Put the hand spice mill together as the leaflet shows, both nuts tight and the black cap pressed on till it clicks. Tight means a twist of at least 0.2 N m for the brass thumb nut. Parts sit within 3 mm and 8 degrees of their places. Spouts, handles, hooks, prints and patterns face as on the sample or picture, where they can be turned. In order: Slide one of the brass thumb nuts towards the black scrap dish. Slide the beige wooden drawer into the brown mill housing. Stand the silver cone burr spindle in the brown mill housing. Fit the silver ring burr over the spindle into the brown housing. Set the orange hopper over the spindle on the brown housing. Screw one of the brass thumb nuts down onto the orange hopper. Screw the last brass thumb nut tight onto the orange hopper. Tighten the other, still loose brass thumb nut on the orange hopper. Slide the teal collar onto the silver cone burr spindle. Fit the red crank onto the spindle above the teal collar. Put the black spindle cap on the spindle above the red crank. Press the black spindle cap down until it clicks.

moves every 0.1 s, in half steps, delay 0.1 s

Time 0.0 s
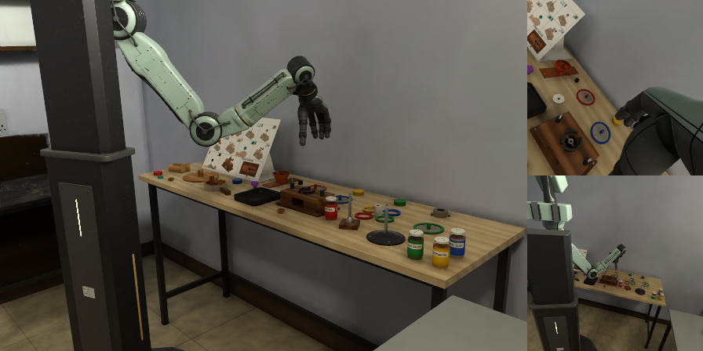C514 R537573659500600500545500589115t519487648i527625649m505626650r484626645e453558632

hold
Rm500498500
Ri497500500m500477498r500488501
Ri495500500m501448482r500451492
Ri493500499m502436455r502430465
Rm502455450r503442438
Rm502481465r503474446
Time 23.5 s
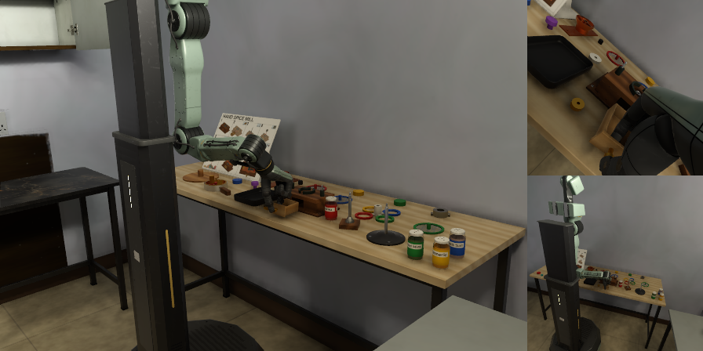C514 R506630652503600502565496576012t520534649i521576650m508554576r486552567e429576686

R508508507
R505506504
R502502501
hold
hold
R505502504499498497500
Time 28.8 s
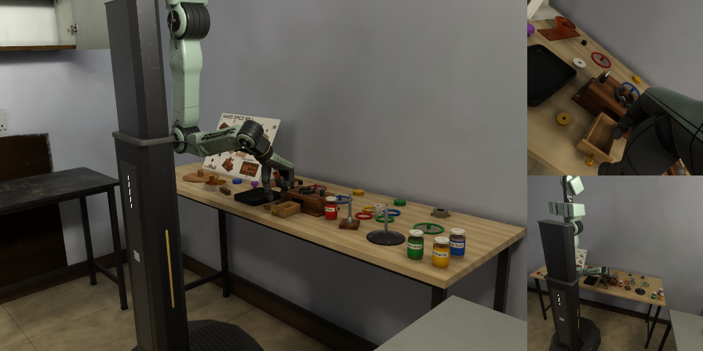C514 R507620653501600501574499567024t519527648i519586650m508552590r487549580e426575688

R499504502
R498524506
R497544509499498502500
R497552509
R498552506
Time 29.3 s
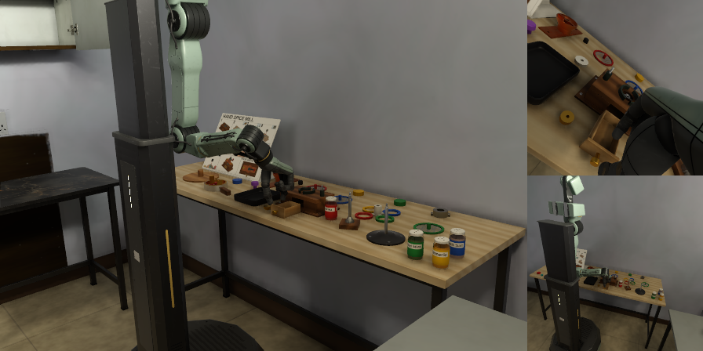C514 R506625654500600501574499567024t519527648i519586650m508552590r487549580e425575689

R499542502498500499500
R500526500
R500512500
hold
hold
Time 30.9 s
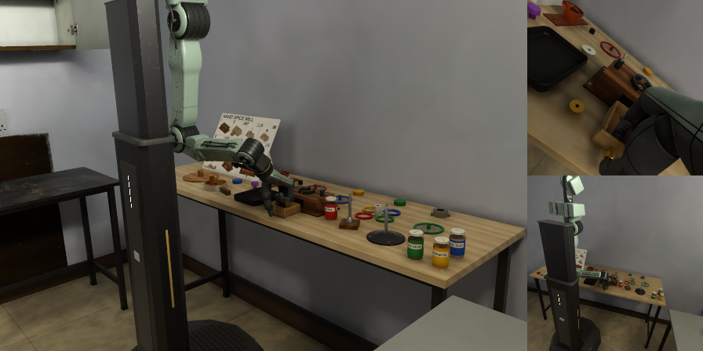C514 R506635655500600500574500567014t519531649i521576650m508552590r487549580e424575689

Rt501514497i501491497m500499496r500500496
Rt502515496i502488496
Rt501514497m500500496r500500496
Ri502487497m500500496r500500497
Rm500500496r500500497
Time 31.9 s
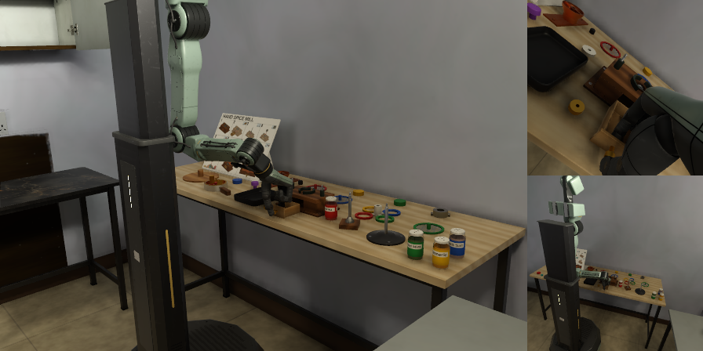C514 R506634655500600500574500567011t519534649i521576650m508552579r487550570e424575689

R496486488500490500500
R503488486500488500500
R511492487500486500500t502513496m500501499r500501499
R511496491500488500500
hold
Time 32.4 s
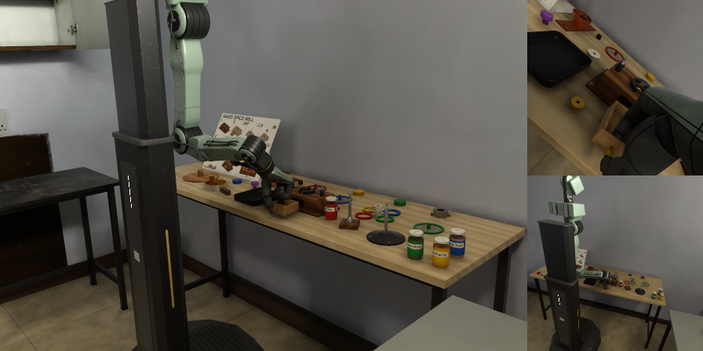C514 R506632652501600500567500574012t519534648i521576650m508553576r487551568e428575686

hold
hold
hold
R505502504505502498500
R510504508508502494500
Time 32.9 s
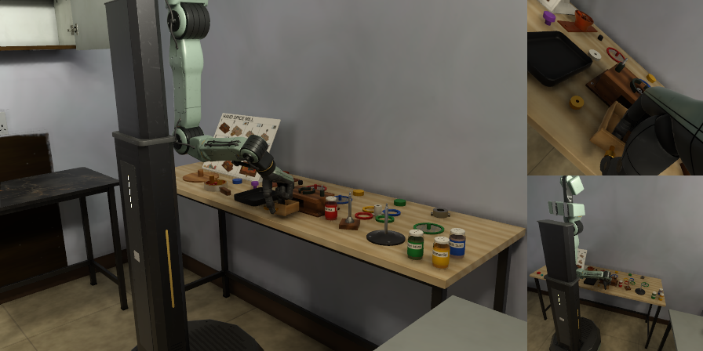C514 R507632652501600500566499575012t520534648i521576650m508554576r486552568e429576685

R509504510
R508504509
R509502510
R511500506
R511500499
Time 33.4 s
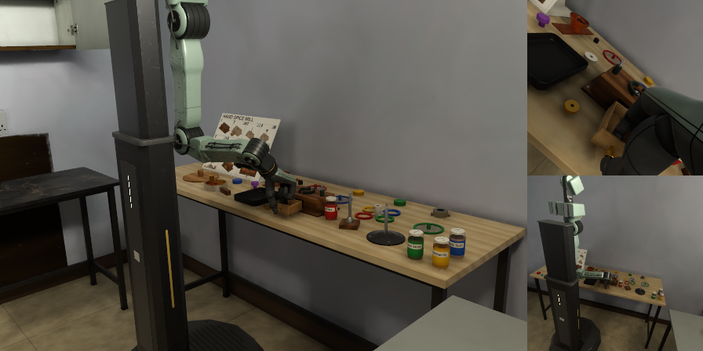C514 R509633654503600503566496575012t520534648i521576650m508554576r486552568e429576685

R508500494
R505500498501502498500
R503498503501506498500
R501498509500508500500
R500500513500510500500
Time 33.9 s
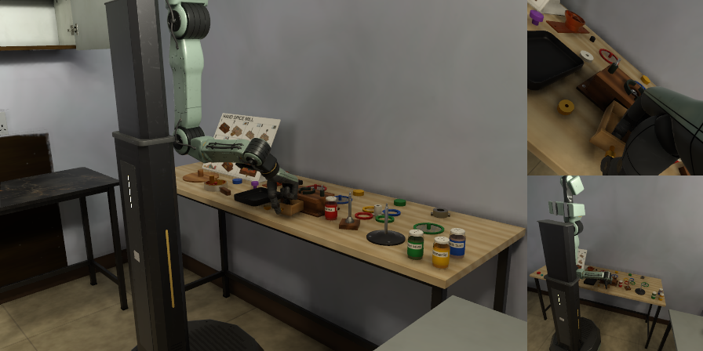C514 R511632654504600504568495573012t519534648i521576650m508554576r486552568e429576684

R501500515500512500500
R504498520500512500500t504513497i501487496
R511498525500510500500
R516500529500508500500
R521500526501506498500
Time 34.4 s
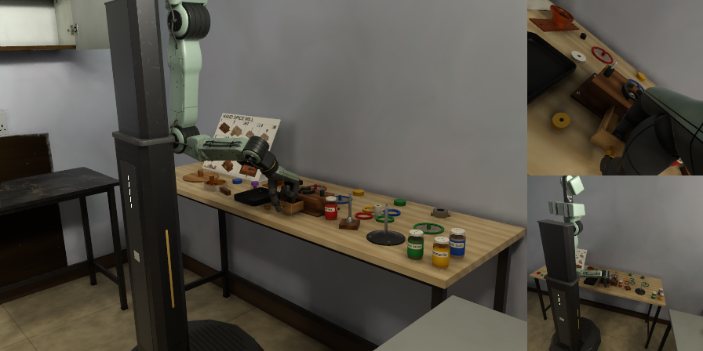C514 R513632660503600503575496566012t520534648i521576650m508554576r486552568e424575687

R521498520
R511498510
R503500503
hold
hold
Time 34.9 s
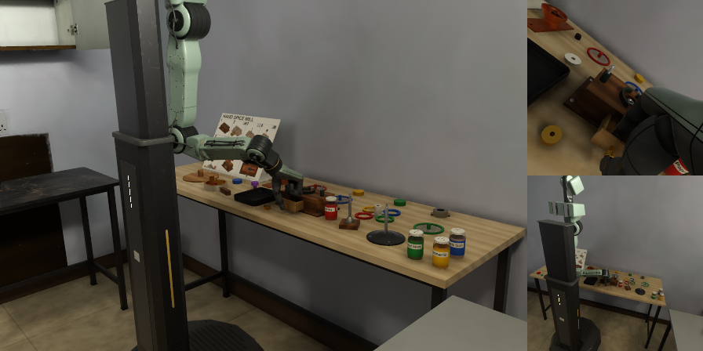C514 R516632664504600503576495564012t520534648i521576650m508554576r486552568e423575687

Rt502510498i502490497
Rt500503499i500497499
R500498500t500499500i500501500
hold
Rt500499500
R500500500499500502500i500501500
Rt500498500i499502500
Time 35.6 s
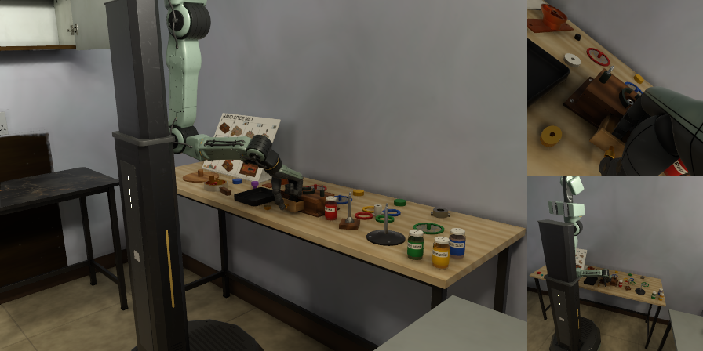C514 R516632664504600503576495564015t520532648i521578650m508554576r486552568e423575687

hold
Ri500502500m500500501r500499501
Ri500502500m500499506r500498505
R500494500t500501500m500499505r500497508
R500474500m500499509r500498508
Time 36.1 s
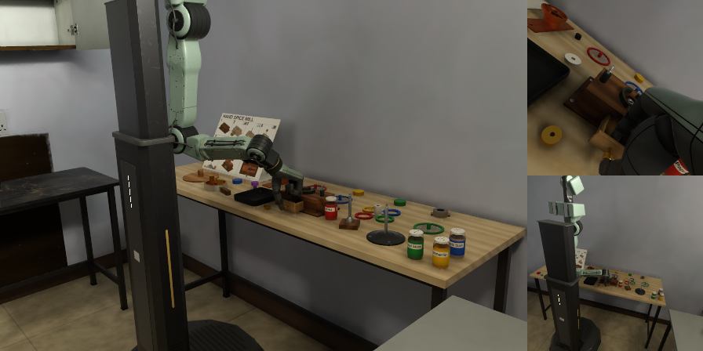C514 R516632664503600503577496564018t520530648i520580650m508553578r487550569e423575686

R497458497r500499506
R486458487m500500506r500500504
R470468475499498502500
R461484466497496503500m499500503
R458502462496496505500r500500501
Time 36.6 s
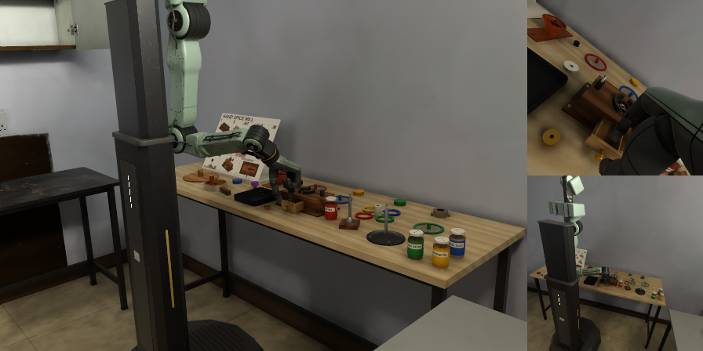C514 R513623661503600503576496565017t520531648i520581650m508552588r487548579e423575688

R469530473498498506500
R487552489498498506500
R510546508
R526530524
R532514530
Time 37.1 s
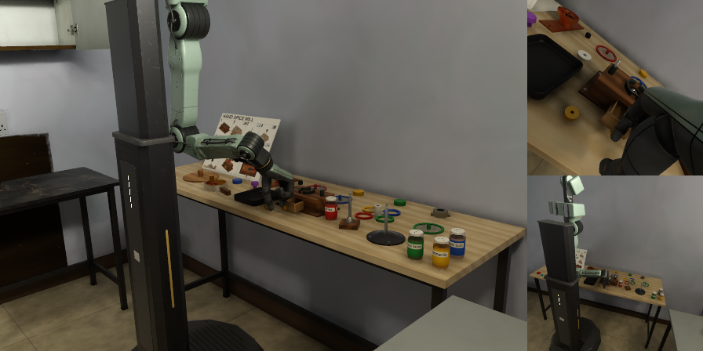C514 R507631656500600501575500566016t520531648i520581650m508552590r487548580e424575689

R531510532i498510502
R527508526i497518504
R519508519i496523505
Ri496527505
R504510508i496530505
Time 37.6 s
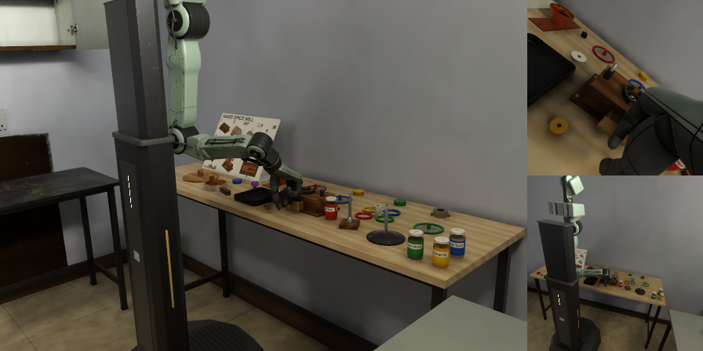C514 R514631661500600500575500566008t520532648i523565646m507552590r487548580e424575686

Ri495531505
R502514505i496530504
Ri496526502
Ri496527502
R503510503i496527502
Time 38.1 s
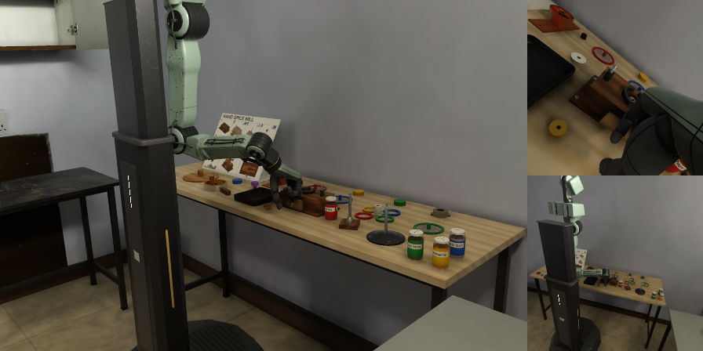C514 R514631662501600501575499567014t520532648i521577649m507552590r487548580e424575686

R500506500i496528502
R502488501
R509460499i498513500
R525436488499500502500i499510500
R541426472501500503500i500496500
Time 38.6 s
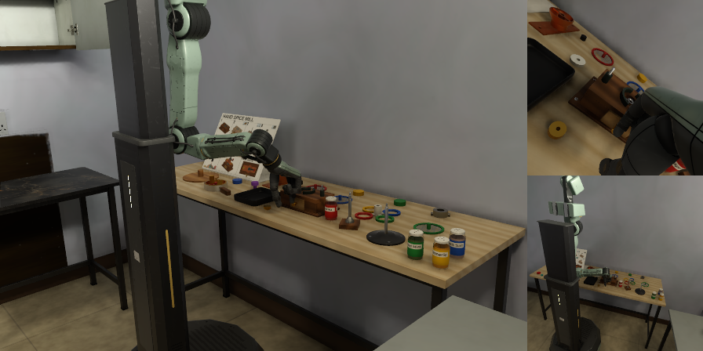C514 R514627661500600501575500567024t520531648i518597652m507552590r487548580e424575686

R559434459i502484499
R571448448503500503500i502483499
R578462444505500504500i501488499
R581470443
R581474441504500501500
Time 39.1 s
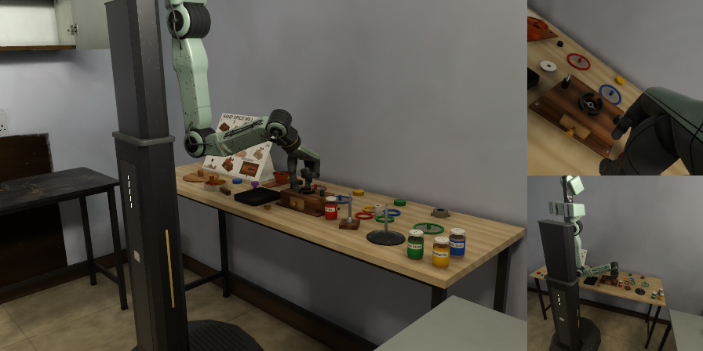C514 R530611650498600503575500567018t520531648i520584651m507552590r487548580e444576672

R581478441504500501500
R581480441502500501500
R583482442502500501500
R583482442502500501500
R581486443502500501500
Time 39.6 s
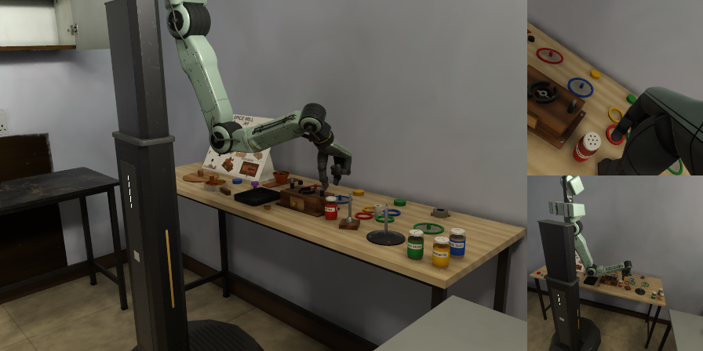C514 R553605634495600506574499567017t520531648i520582650m507552590r487548580e469569654

R578498446502500501500
R569510452
R548524466
R525532483
R508524494
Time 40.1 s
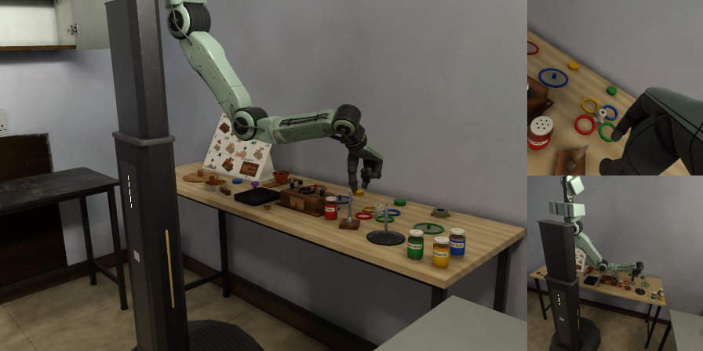C514 R573606620493599509574499567017t520531648i520582650m507552590r487548580e487556641

hold
hold
R499502502500500500500
hold
R496504505
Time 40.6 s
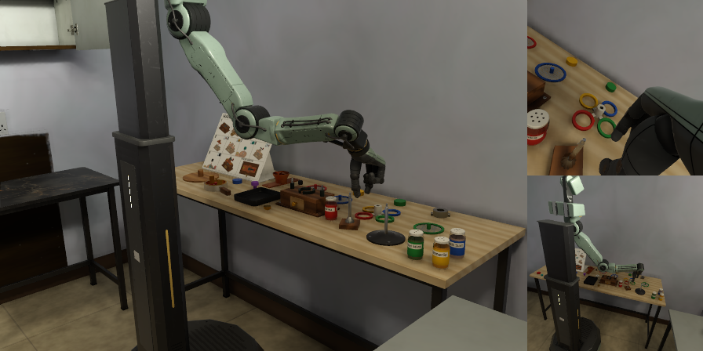C514 R574609619494599508574499567017t520531648i520582650m507552590r487548580e488555640

R485512514
R473522523
R469528528
R470530526499500502500
R478526520
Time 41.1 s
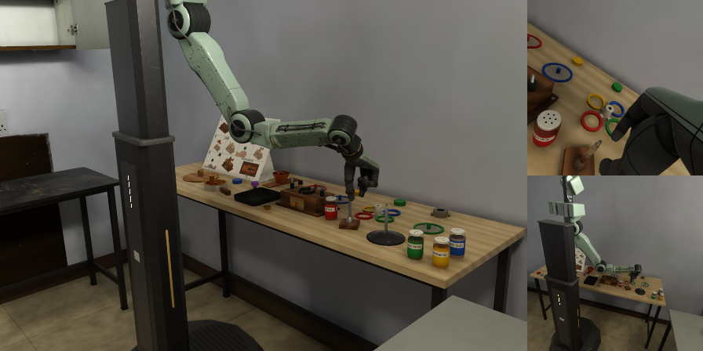C514 R569614624494600508574499567017t520531648i520582650m507552590r487548580e483560644

R487522513
R494520504
R497516501
hold
hold
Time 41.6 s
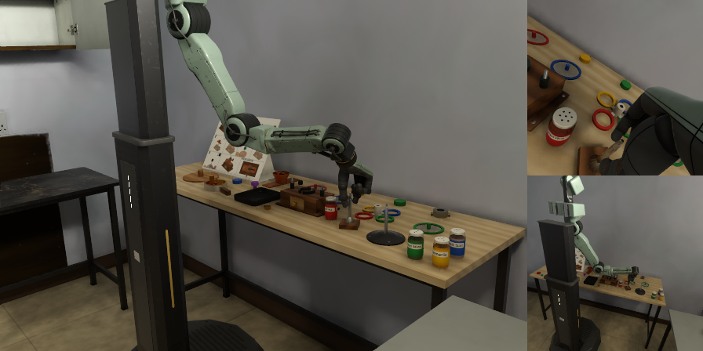C514 R566620627493599508574500567017t520531648i520582650m507552590r487548580e480562647

R500500500
hold
Ri501495500
Rt500502501i501493500
Ri501493500
Rt500504500i501493500
Rt500506500i501494500
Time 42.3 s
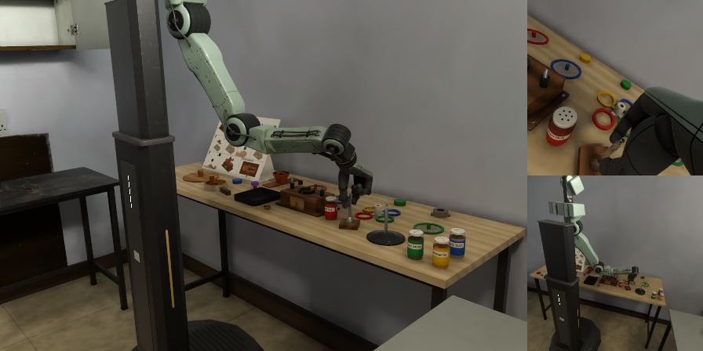C514 R566620626493599508574500567012t520533649i521576651m507552590r487548580e480562647

Rt500506500i501493500
Rt500505500i500494500
Rt500506500i500493500
Rt499506500i500494500
Rt500502500i501496499
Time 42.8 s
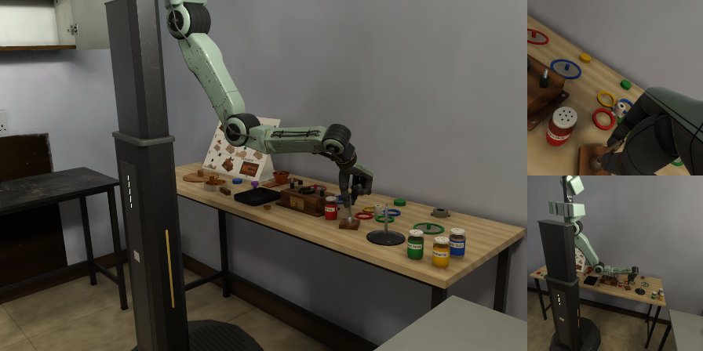C514 R566620626493599508574500567000t520540649i522567651m507552590r487548580e480562647

Rt501507497i502490496m501500499r500500499
Rt502514495i503484494m501500496r500500496
Rt502519493i503481492
Ri503482493m500500496r500500496
Rm500500496r500500497
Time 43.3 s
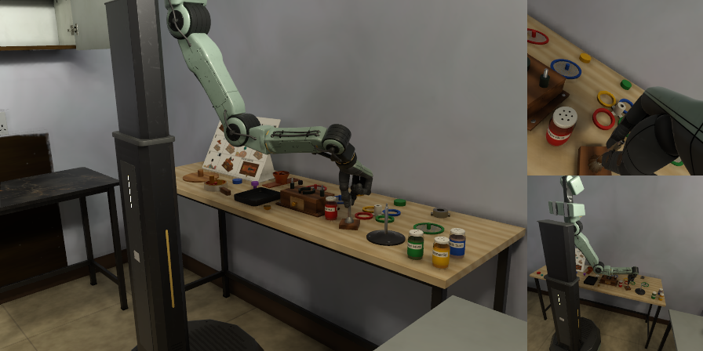C514 R566620626493599508574500567000t520542649i522564650m508552586r487548577e480562647

Rm500500496r500500497
Ri502481492m500500496r500501497
hold
Rm500500496r500501497
hold
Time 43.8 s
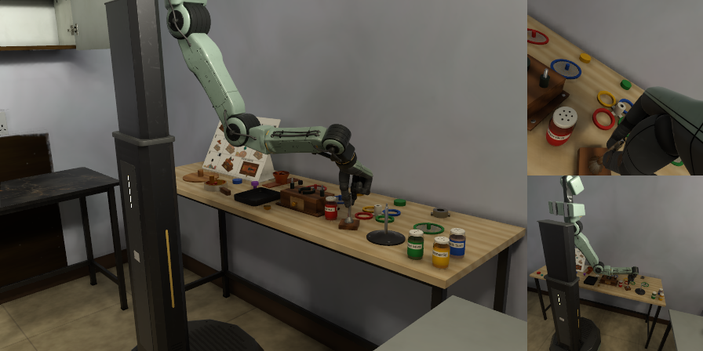C514 R566620626493599508574500567000t519542648i522565650m508552581r487549572e480562647

R500492500t504518494m500501497r500501497
R500476500
R497456503
R489438507m500501499r500501499
R477430518
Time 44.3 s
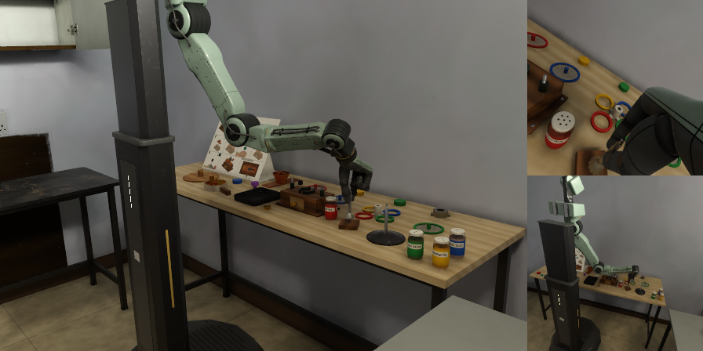C514 R565615627493599508574500567000t519542648i522565650m508553577r487551568e480563647

R457432534
R438446551502500501500
R428464562
R427478572
R436486584
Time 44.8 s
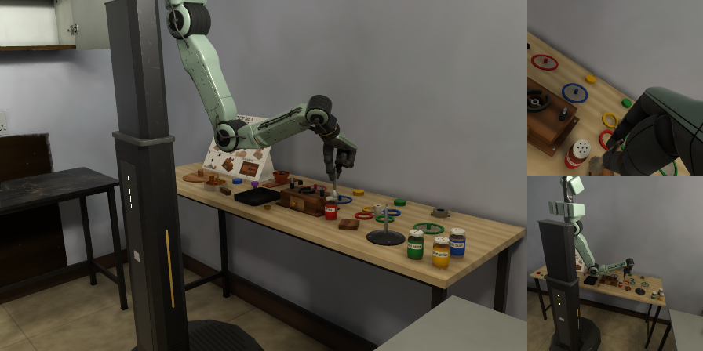C514 R553599637494600508574499567000t519542648i522565650m508554576r486551568e469569655

R447488592
R460488598
R469488604
R477494604
R483506598503500499500
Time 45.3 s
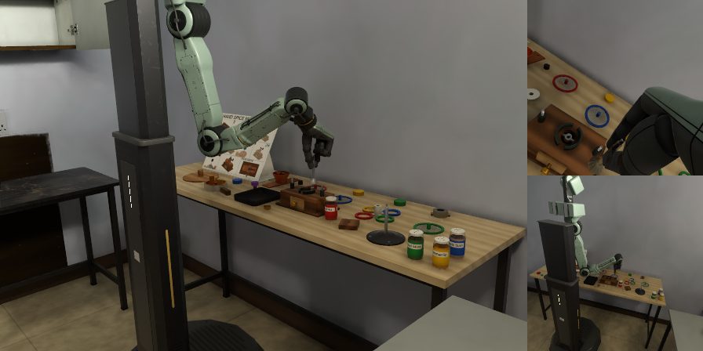C514 R539595663494600507574500567000t519542648i522565650m508554576r487551568e454575669

R489528581
R492544554
R495546526
R500536506
R500518500
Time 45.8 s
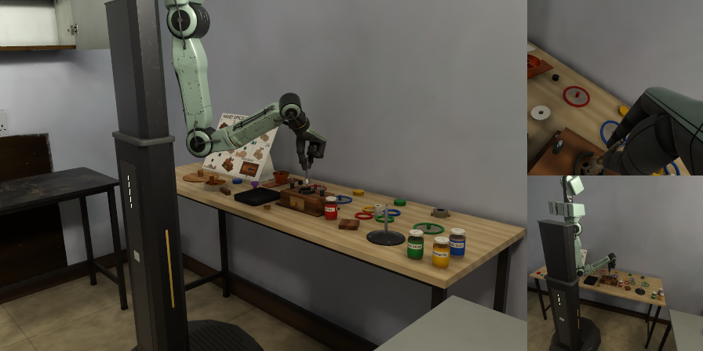C514 R536603681494600508574499567000t519542648i522565650m508554576r486551568e443576675

hold
R500500500t505518494i503482493
hold
hold
R501502498
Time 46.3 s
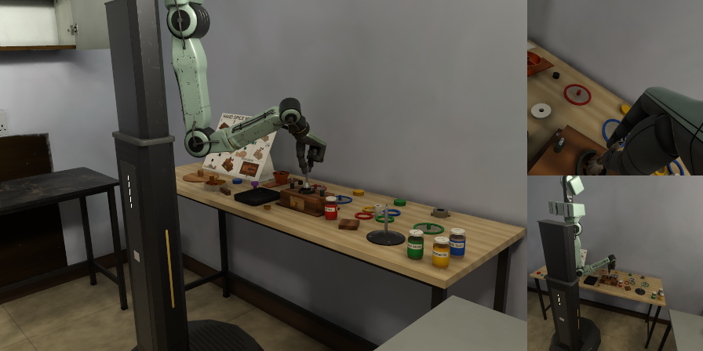C514 R536605681494599508574499567000t520542648i522565650m508554576r486551568e442576675

R501504498502500501500
R501506498
R500506500
R500506500
R500508500
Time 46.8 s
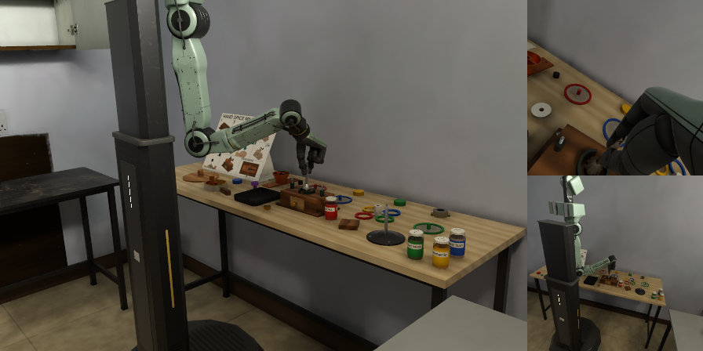C514 R536607681494599509574498567000t521542648i522565650m508554576r487551568e442576675

R500510500
R500510500
R500508500
R500506500
Rt501518494
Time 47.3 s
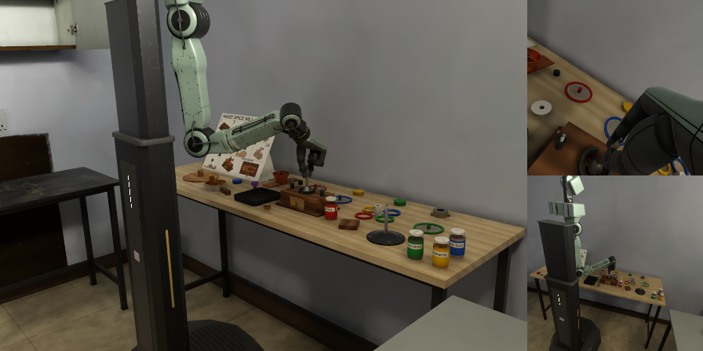C514 R536609681494599509574498567000t521542648i522565650m508554576r487551568e441576675

hold
hold
Rt501511497i502489496
R500498500t500502500i500498500
Rt500499500i500501500
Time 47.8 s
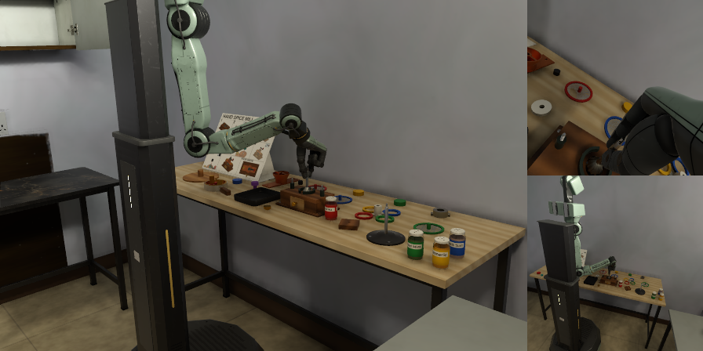C514 R536610681494599509574498567000t520542649i522565651m508554576r487551568e441576675

R500498500
Rt501499499i500500499
Ri500501500
Rt501496500i500504500
Rt500492500i499511499m500501504r500498505
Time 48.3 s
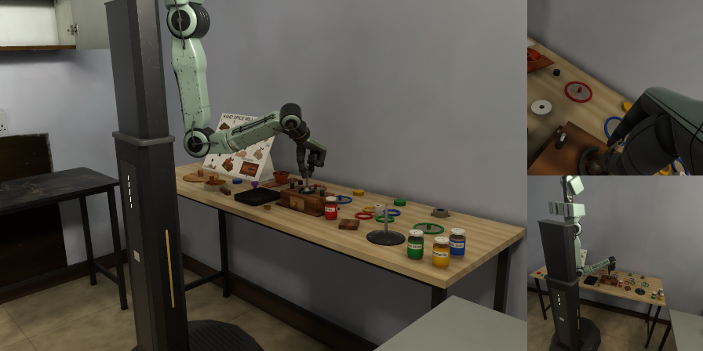C514 R536609681494599509574498567002t521539648i522567651m508554576r486551568e441576675

Rt499490500i498513499m500499508r500499506
R500494500t499490500i498513499m500499505r500499506
R498476499t499490500i498511500m500499507r500499506
R500454500t499489500i499510500m500498505r500499506
R506434494500506500500t500489500i500510500r500499504
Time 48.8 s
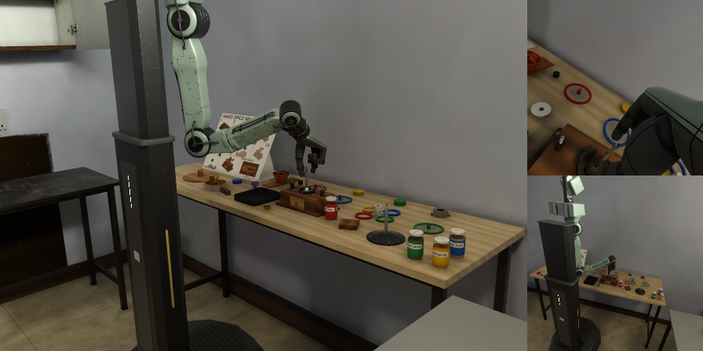C514 R536606681494599509574498567025t520525648i520585650m508553585r487549576e442576675

R517426482502516501500t500492500i500508500m499500503
R534450463504526501500t500496500r500500501
R550482447504532501500t500500501
R552504446504534501500t500502500
R551514450503536499500t500502500
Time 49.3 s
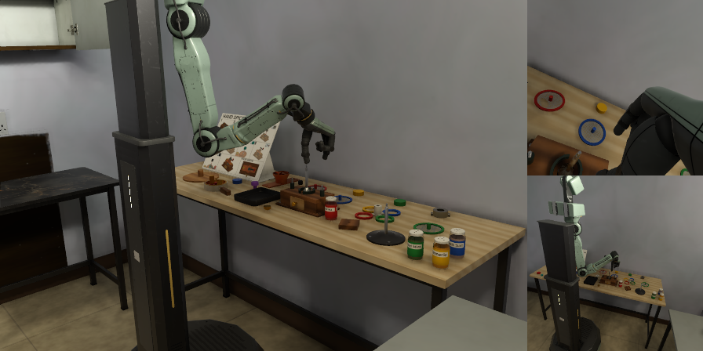C514 R545593672496599513587497549038t519516649i519594650m507552589r487549580e450576672

R548518453503536499500
R543518454503536499500
R543518455503536499500
R542520457503536499500
R541520459503536499500
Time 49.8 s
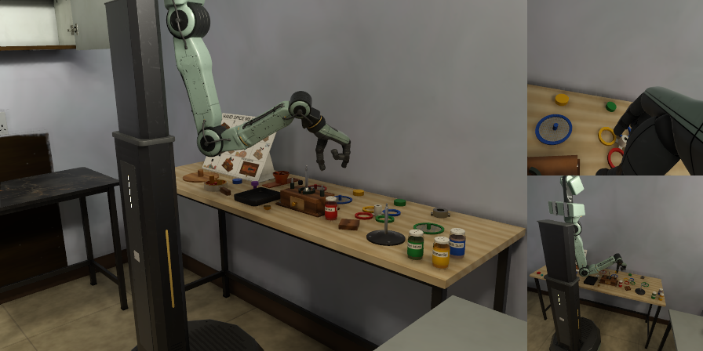C514 R558598659501599517598496517037t519518649i519595650m507552589r487549580e454575670

R540518459503536499500
R539518460501536498500
R539518460501536498500
R539518460503536499500
R539518460503536499500
